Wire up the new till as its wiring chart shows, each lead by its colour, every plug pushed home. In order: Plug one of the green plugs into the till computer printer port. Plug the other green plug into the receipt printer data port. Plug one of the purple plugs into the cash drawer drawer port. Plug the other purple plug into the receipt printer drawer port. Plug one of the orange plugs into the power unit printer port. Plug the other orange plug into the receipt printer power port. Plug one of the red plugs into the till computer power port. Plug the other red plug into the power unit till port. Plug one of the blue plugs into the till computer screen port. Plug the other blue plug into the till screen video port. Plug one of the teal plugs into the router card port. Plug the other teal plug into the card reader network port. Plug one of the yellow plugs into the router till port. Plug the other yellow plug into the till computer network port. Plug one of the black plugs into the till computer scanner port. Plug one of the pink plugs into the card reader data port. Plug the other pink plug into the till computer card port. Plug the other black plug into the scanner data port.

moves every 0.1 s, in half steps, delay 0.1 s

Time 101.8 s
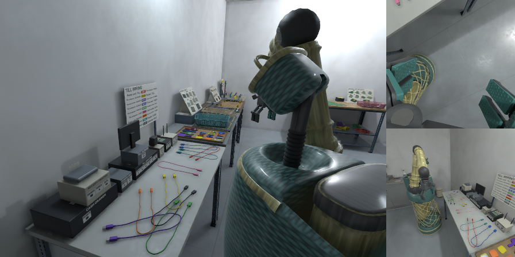C518 R602578527500600499589500545112e579476418

hold
R500494500
R500482500e500482500
R498466499e499464502
R498454499e500454500
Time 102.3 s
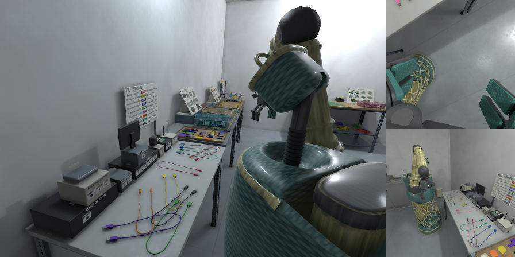C518 R602575527500600499589500545112e579475418

R498446499e501456496
R500448500e501458496
R500456500e501458498
R500460500e500458500
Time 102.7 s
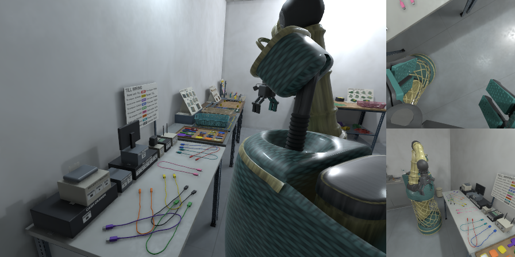C518 R602565527500600499589500545112e579466417

R500460500e500458500
R500464500e499460502
R498474499e498462506
R498488499
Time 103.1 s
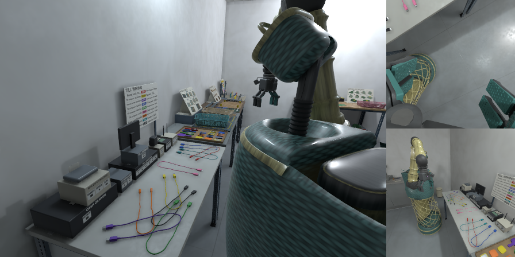C518 R602556527500600499589500545112e579457417

R500498500
hold
hold
hold
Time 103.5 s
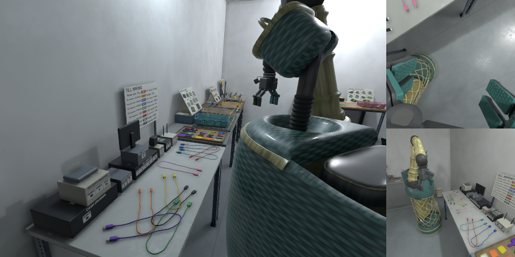C518 R602556527500600499589500545112e579454418

B500500499
B500500493
B500500482
B500500470
R504498498 B500500459
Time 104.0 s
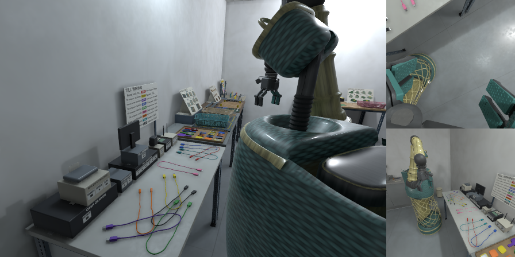C518 R605556527500600499590500543112e580454418

B500500448
B500500439
R501500498 B500500433
B500500427
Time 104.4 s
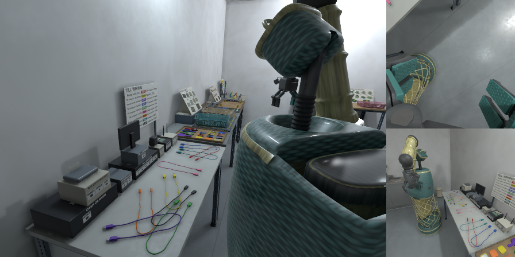C518 R630556520500600499596500529112e588454416

R501500498 B500500423
B500500422
B500500423
B500500425
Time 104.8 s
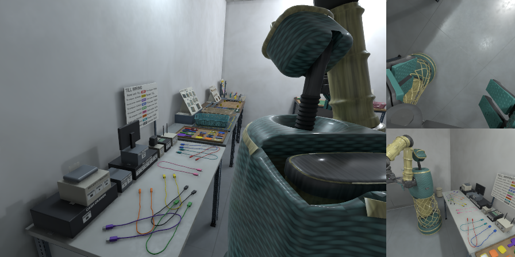C518 R665556503500600499600500506112e600454412

B500500429
B500500435
B500500443
B500500453
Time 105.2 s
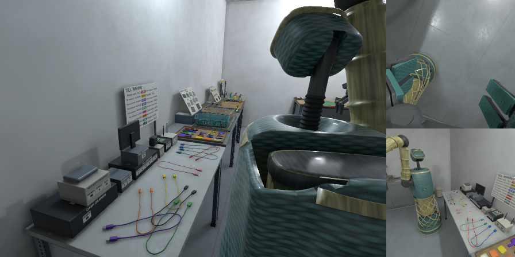C518 R693556481499600500599501485112e610454405

R496498502 B500500464
B500500475
B500500487
R498500503 B504500496
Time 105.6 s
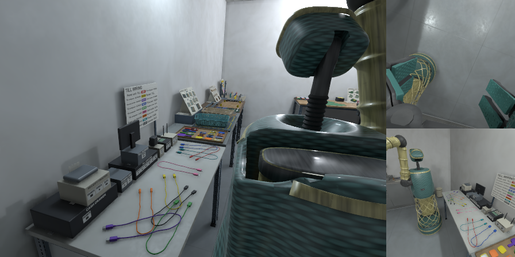C518 R705556467499600500596501474112e615454400

B515500500
B530500501
B543500501
B552500500
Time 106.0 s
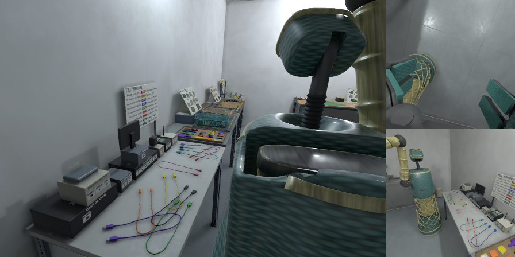C518 R707555471500600500596500473112e617454407

B557500500
B557500500
B553500500
B545500499
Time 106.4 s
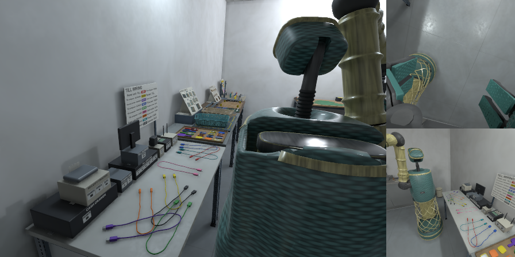C518 R714556495500600500596500473112e623454429

B533500500
B518500500
B506500502
B501500508
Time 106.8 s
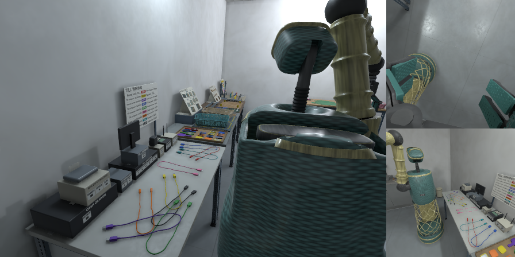C518 R718556509499600499596500473112e627454443

B500500517
B499500526
R496502505 B499500534
R496498499 B499500542
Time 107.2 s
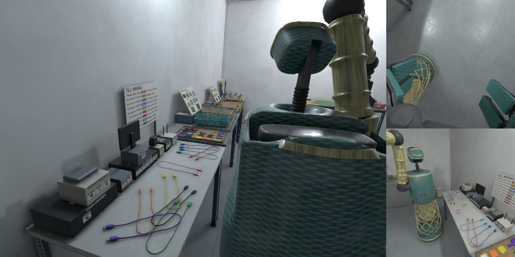C518 R713556515499600500597500477112e626454445

B500500549
B500500555
R499500504 B500500561
B500500567
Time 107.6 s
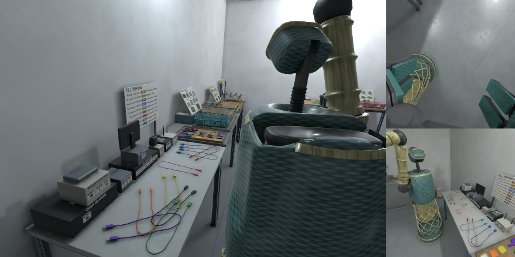C518 R696556532500600500600500492112e619454450

R496498499 B500500572
B500500576
B500500579
B500500582
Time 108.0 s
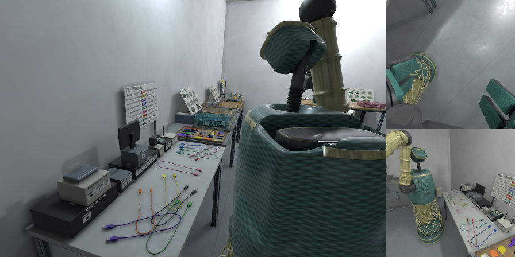C518 R666556552500600499599500513112e609454456

B500500583
B500500583
B500500582
R500500500 B500500581
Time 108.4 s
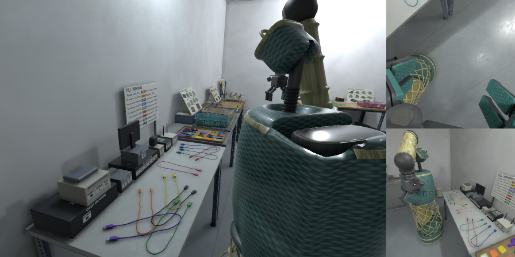C518 R627556567500600499593500537112e595454460

B500500578
B500500575
B500500571
B500500567
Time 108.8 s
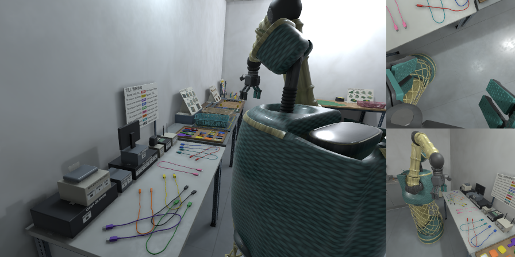C518 R588556573500600499582500558112e582454461

B500500561
B500500554
B500500547
R503500500 B500500540
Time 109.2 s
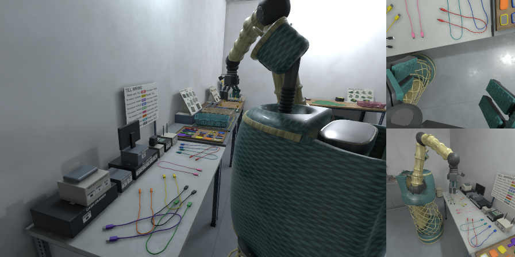C518 R557556570500600499569500572112e572454459

B500500533
R503498500 B500500525
B500500516
R503500500
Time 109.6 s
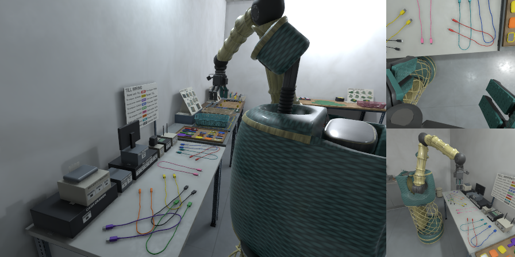C518 R540556566500600499562500579112e567454457

hold
hold
hold
hold
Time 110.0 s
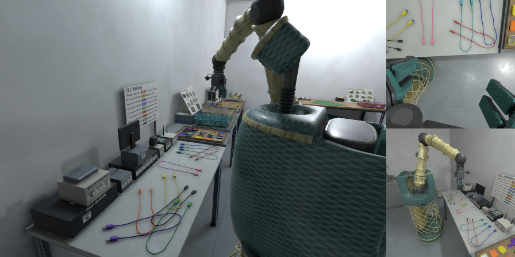C518 R539556565500600499561500579112e566454457

hold
R497504498498500499500
R492512497498500496500e496500509
R485524494498500493500e495502516
R477536490496502489500e492502524
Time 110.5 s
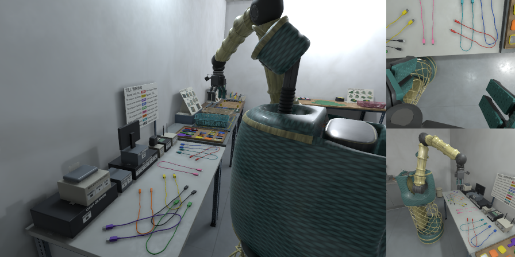C518 R538557565502600499561500579112e566454458

R471544485494502488500e489504532
R465552483494500485500e489506537
R460562477495500484500e486508545
R455568473494500481500e484508551
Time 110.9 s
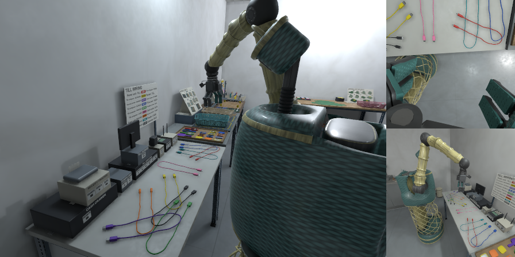C518 R532566562511599495561497579112e563455464

R451572468494500481500e482510557
R448576463497500480500e483514560
R443578457499498482500e483516562
R439578451502496484500e482518567
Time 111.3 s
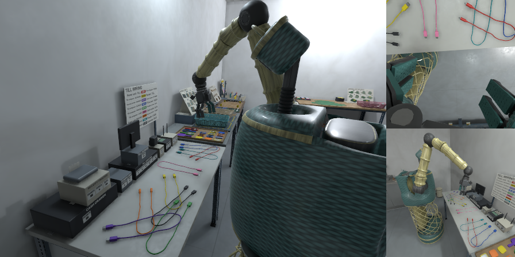C518 R522582555526596492561491579112e559458476

R437576447502496487500e482520570
R435574440503496490500e483524572
R431570435505496494500e484528574
R430564430507496498500e486530575
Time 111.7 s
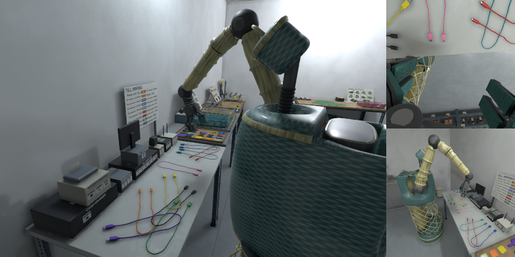C518 R508599544537593495556482581112e554462490

R428558426507496500500e488532576
R428550423506496505500e490534576
R428542423507498510500e493536572
R428530423506500515500e497536570
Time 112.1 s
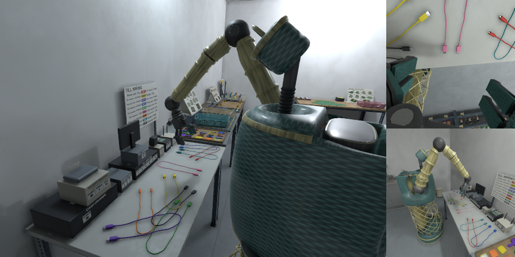C518 R493612528538592501554477581112e550470505

R429520421504502518500e496536568
R431512422501502518500e496536565
R434506425500504520500e498538562
R439498431499506522500e502536557
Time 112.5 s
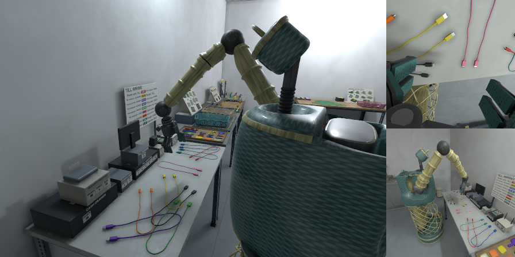C518 R477616511528596505556479580112e548478519

R444490438497506523500e504532551
R449484444496508522500e505530546
R456484449496508519500e503530542
R461482458497506518500e503526535
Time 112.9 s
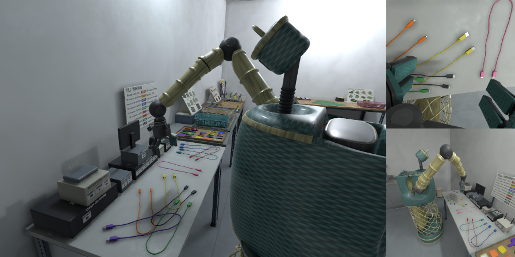C518 R465615497513599504563489577112e548485529

R470482467496506515500e503522530
R477484475496506512500e503516522
R483490480497504508500e502514517
R490494487498502506500e502510511
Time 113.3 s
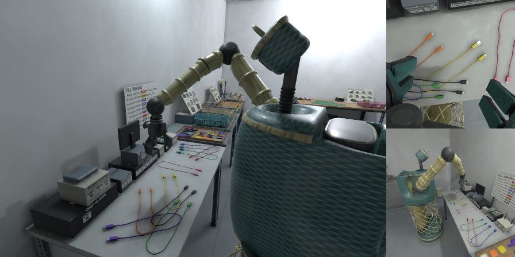C518 R458611490502600501567498574112e548489535

R496496495
hold
R500500500
hold
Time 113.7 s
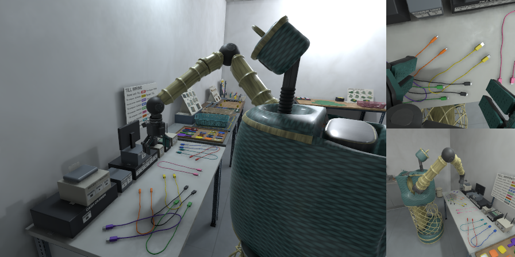C518 R457610488500600500568500573112e548490536

hold
R500490500
R501474498500500500472
R507464490500506500500
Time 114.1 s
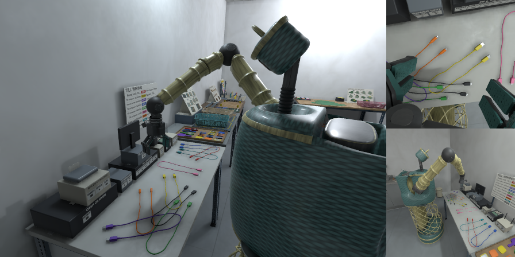C518 R456609488500600500568500573112e549490536

R514464481500516500461
R515474476500518500500
R513486480502514501500e508484486
R508496489500508500500e502502504
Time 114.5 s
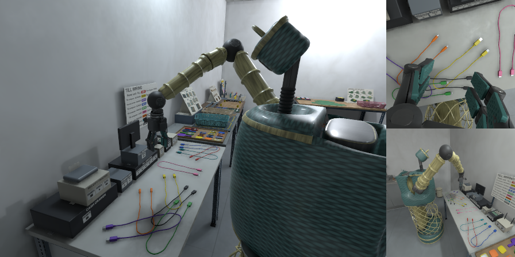C518 R459602485499600500574500567068e552485533

Re500520523
Re498530536
R498502499500502500476e496532535
R509498484502516501500e501496496
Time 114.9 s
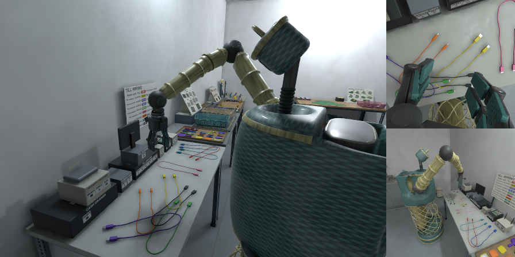C518 R460602484499600500577500564068e553487536

R525496464503536502500
R535492447504554501500
R538496443504564501500
R537502448504568501500e505440411
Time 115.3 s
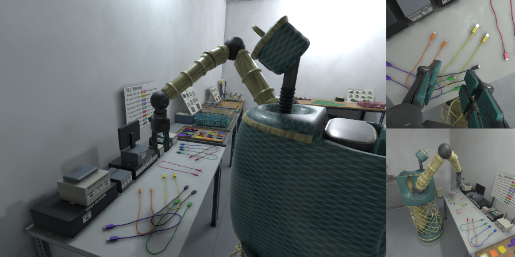C518 R464601477499600503590500544044e553481529

R537504448504568501500e503448407
R538520446504568501500e493454400
R538544443504566501500e478464393
R533570450503554500500e458484403
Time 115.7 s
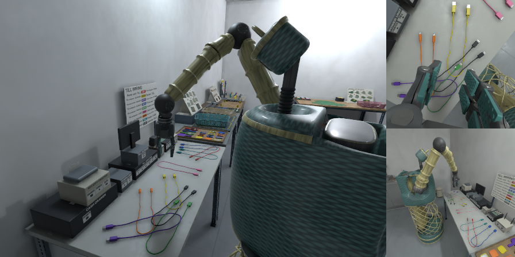C518 R473603466501600507600500494044e553469508

R525590464501538498500e442504418
R519600474501522498500e431520432
R514602481500512500500e425530440
R510602483500508500500e423536442
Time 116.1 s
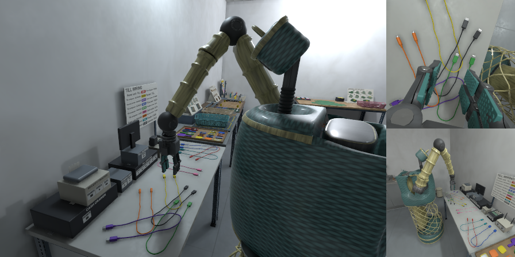C518 R479622457504600508593499463044e541469489

R510604483500508500500e421546448
R510600487502506501500e424556475
R507590490502504501500e430560507
R506570495e444554518
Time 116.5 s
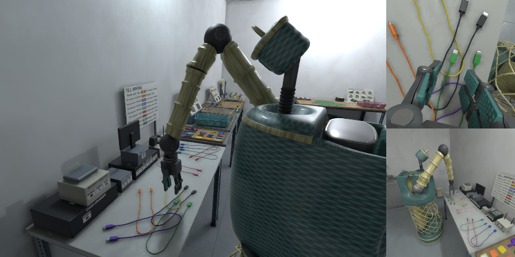C518 R481644454505599509591499458044e524479479

R504550498e462536507
R501526498499500502500e481518496
hold
hold
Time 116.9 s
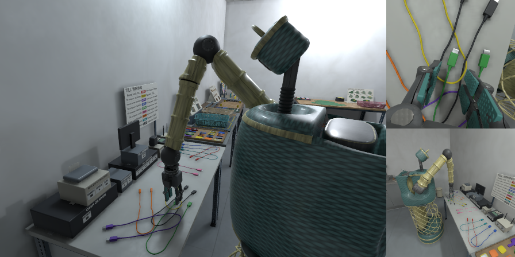C518 R482656453505600508590499457044e515488481

hold
R499510504500502500493e493508502
R500520507502504501488e488514506
R500520507500504500500e487514500
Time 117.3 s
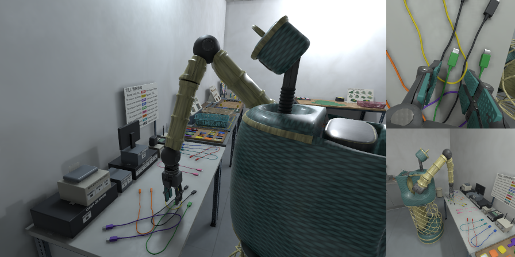C518 R482657453504600508590500456038e514488481

R499510504500502500500e492506497
R500502500
hold
R500500500
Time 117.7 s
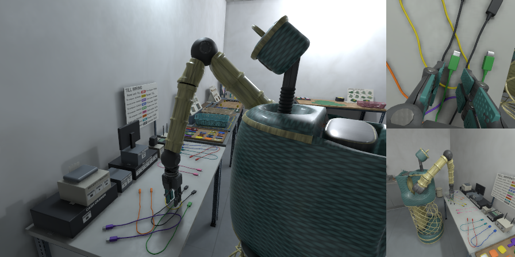C518 R482659454504600509589500455032e512490481

hold
hold
R500498500
Re508504509
Re515508514
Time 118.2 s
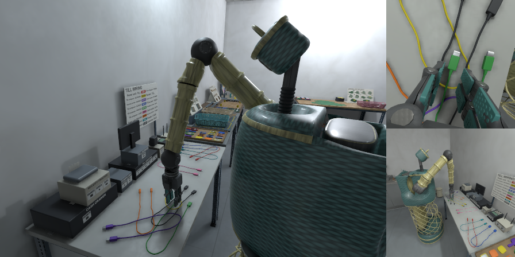C518 R482659454504600509589500455032e512490481

Re520510517
Re523512520
R501498498e526516522
Re529518525
